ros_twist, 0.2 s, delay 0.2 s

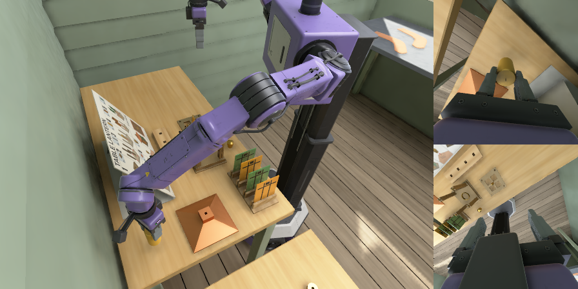R 396 -153 390, 0 0 -100, 0 -100 0, 94. L 572 482 107, 1 0 -100, 74 -67 0, 39. Base. Camera 428 821 806, -8 -69 -72, -100 9 2

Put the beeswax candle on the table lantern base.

right_twist: {linear: {x: 0.000, y: 0.000, z: 0.000}, angular: {x: 0.00, y: 0.00, z: 0.00}}
right_gripper: {position: 0.094}
left_twist: {linear: {x: -0.089, y: -0.185, z: 0.133}, angular: {x: 0.00, y: -0.01, z: -0.23}}
left_gripper: {position: 0.029}
cmd_vel: {linear: {x: 0.000, y: 0.000}, angular: {z: 0.00}}
